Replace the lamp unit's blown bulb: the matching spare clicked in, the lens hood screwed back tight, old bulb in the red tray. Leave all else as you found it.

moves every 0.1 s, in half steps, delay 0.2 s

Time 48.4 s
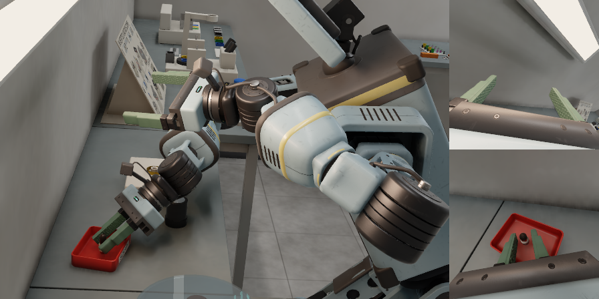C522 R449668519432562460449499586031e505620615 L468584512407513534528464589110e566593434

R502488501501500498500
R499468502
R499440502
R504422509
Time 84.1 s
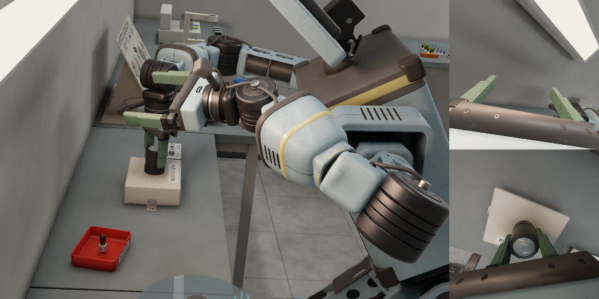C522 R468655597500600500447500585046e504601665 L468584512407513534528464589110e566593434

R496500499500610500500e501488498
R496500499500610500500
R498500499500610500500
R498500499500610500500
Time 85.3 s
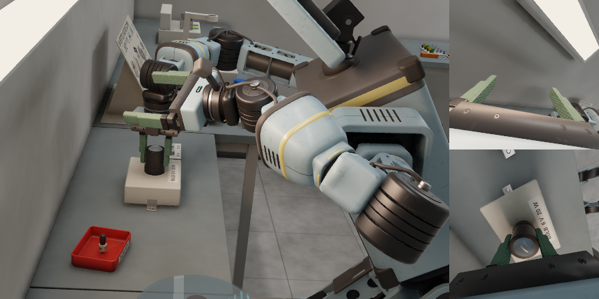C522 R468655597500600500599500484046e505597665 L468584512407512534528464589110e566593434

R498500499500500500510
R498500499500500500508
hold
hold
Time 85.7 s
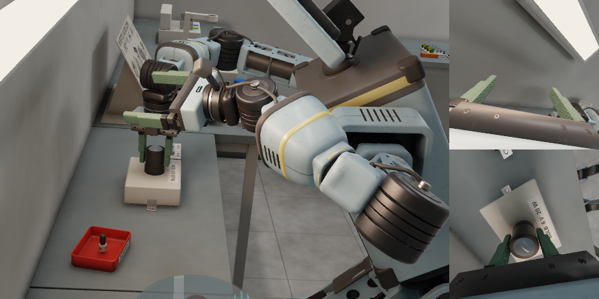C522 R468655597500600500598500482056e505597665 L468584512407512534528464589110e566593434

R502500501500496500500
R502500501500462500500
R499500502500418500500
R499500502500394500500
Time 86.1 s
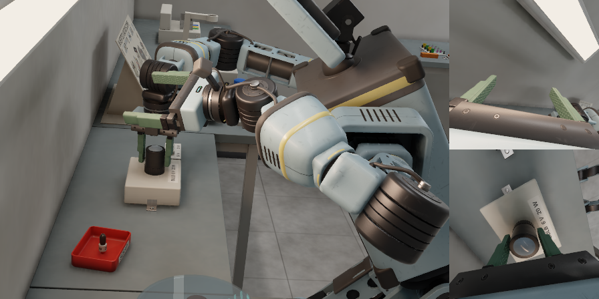C522 R468655597500600500599500487054e505597665 L468584512407513534528464589110e566593434

R500500500500390500500
R501500498500390500500
R500500500500390500500e499502498
R500500500500390500500
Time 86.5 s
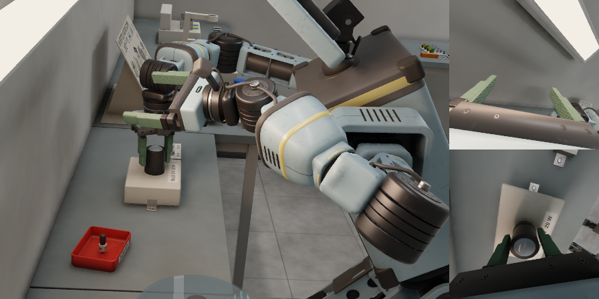C522 R468655597500600500580500560054e504599665 L468584512407513534528464589110e566593434

R500500500500390500500
R500502500500390500500
R500500500500390500500
R500500500500390500500
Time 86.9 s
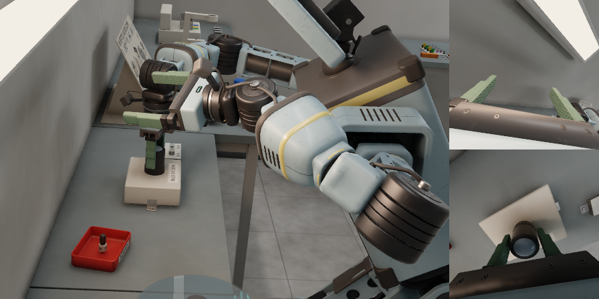C522 R468655597500600500509500600054e504600665 L468584512407513534528464589110e566593434

R500500500500390500500e500500500
R500500500500390500500
R500500500500390500500
R500500500500390500500
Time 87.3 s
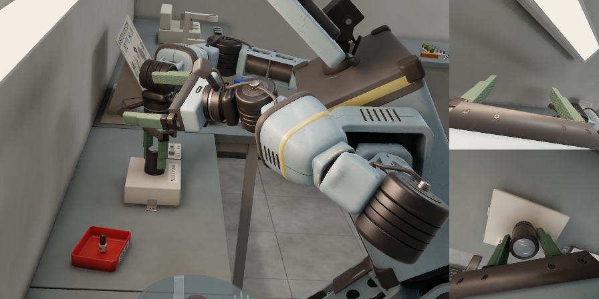C522 R468655597500600500432500574054e504601665 L468584512407513534528464589110e566593434

R500500500500390500500
R500500500500390500500
R500500500500390500500e500498500
R500500500500390500500
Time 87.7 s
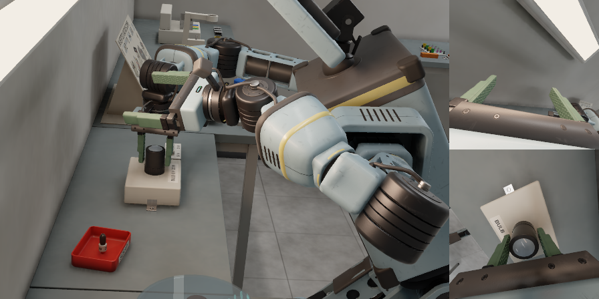C522 R468655597500600500400500500054e504602665 L468584512407513534528464589110e566593434

R500500500500390500500
R500500500500390500500
R500500500500390500500
R500500500500390500500
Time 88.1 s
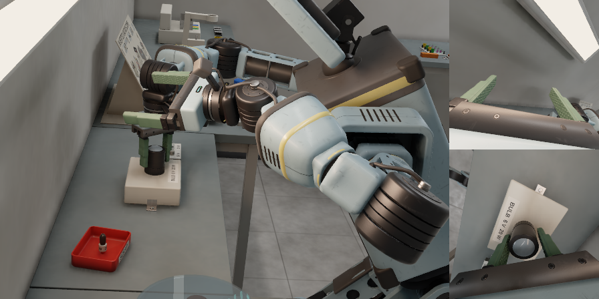C522 R468655597500600500433500426054e504603665 L468584512407513534528464589110e566593434

R500500500500390500500
R500500500500390500500e500498500
R500500500500390500500
R500500500502390501500
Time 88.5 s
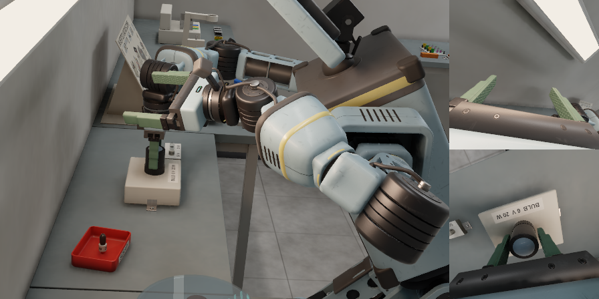C522 R468655597500600499510500401054e504604665 L468584512407513534528464589110e566593434

R500500500502392501500
R500500500500426500500
R500500500500472500500
hold
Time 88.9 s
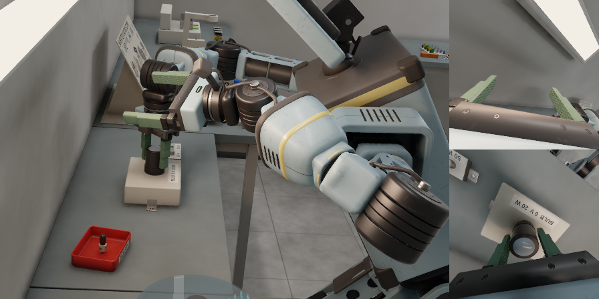C522 R468655597500600500578500437054e504605665 L468584512407513534528464589110e566593434

R500500500500500500474
hold
hold
hold
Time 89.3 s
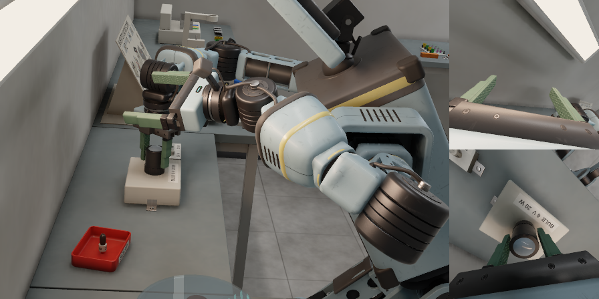C522 R468655597500600500582500442048e504605665 L468584512407512534528464589110e566593434

R500500500500504500500
R500500500500536500500
R500500500500580500500
R500500500500602500500e499492496
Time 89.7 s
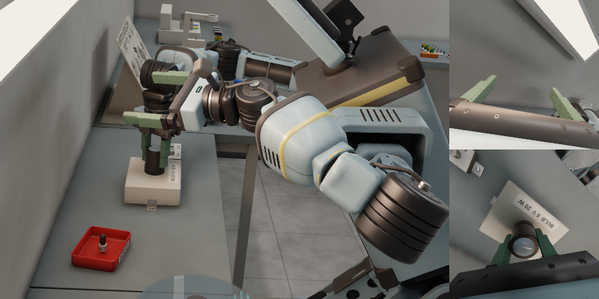C522 R468655597500600500579500438046e504605665 L468584512407513534528464589110e566593434

R500500500500606500500
R500500500500608500500
R500500500500606500500
R500500500500606500500
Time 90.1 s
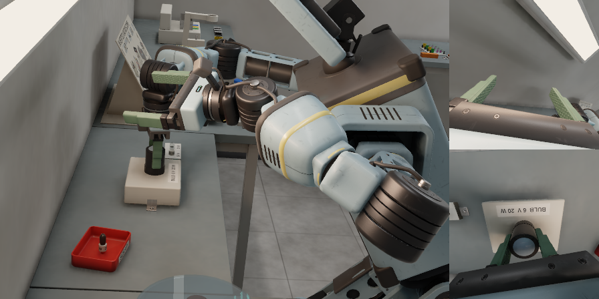C522 R468655597500600500505500400046e504604665 L468584512407513534528464589110e566593434

R501500498500608500500e501492502
R501500498500608500500
R499500498500608500500
R499500498500606500500
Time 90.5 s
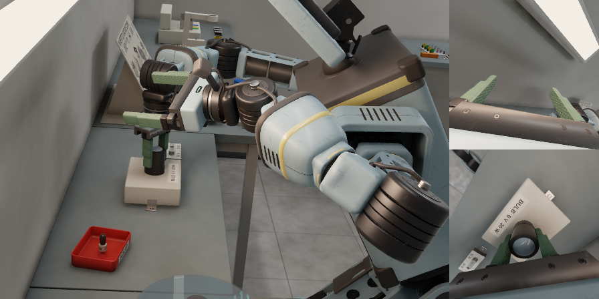C522 R468655597500600500431500428046e504603665 L468584512407513534528464589110e566593434

R499500498500606500500
R499500498500608500500
R499500498499608502500e501492502
R499500498499608502500
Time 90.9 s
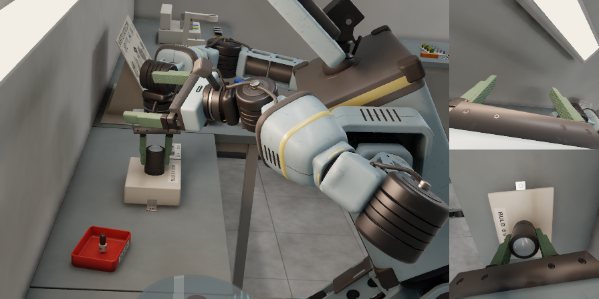C522 R468655597500600500401500489046e504603665 L468584512407512534528464589110e566593434

R499500498500608500500
R499500498499608502500
R499500498499606502500
R496500499500606500500
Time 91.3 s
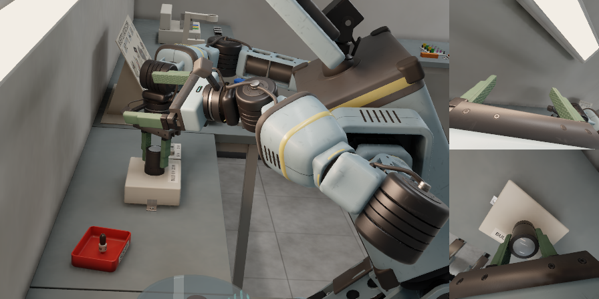C522 R468655597500600500424500565046e504602665 L468584512407513534528464589110e566594434

R496500499500608500500e501490498
R496500499500608500500
R496500499500608500500
R498500499502608501500
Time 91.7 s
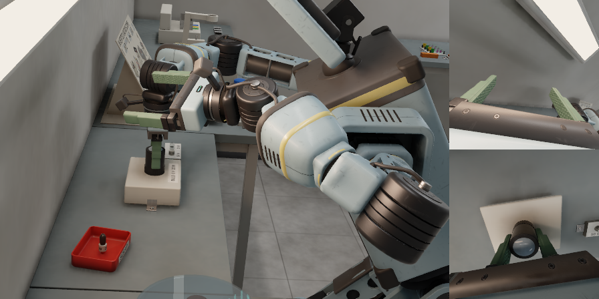C522 R468655597500600500495500600046e504601665 L468584512407512534528464589110e566593434

R498500499502606501500
R498500499500594500500
R498500499500578500500
R498500499502562501500e501492498
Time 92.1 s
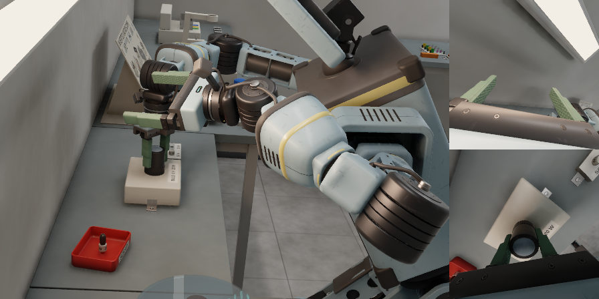C522 R468655597500600499568500573046e504600665 L468584512407513534528464589110e566593434

R498500499502550501500
R498500499500540500500
R498500501500532500500
R498500501502522501500
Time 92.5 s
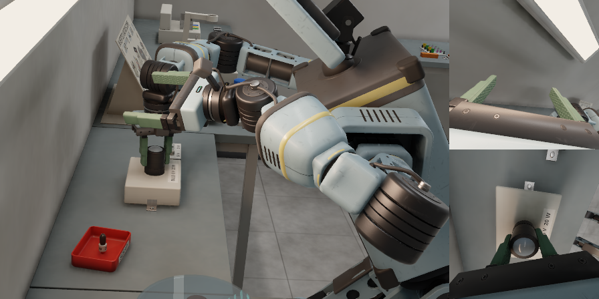C522 R468655597500600500592500538046e504599665 L468584512407513534528464589110e566593434

hold
hold
R498500499500504500526
hold
